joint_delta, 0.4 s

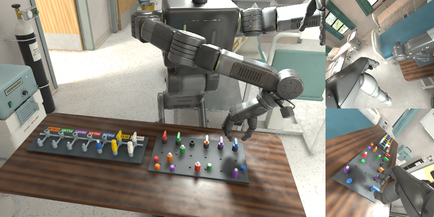R joints 98 -18 -108 50 -81 115 -11, 457 58 933, 0 -1 -100, -24 -97 1, 24, tips 14 27 124, 23 66 125, 7 66 125, -10 40 66, -22 39 60. L joints 120 64 -64 121 95 -107 56, 354 269 1225, 0 0 -100, -100 0 0, 96, tips 15 12 123, 21 -106 124, 4 -106 125, -13 -107 122, -28 -104 102. Torso joints 285. Base. Camera 1052 -239 1476, -82 8 -57, 9 100 0

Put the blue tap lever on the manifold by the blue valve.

R494501497501499496504495t501503500i500497500m500497500r500500499l500500500 B500500500
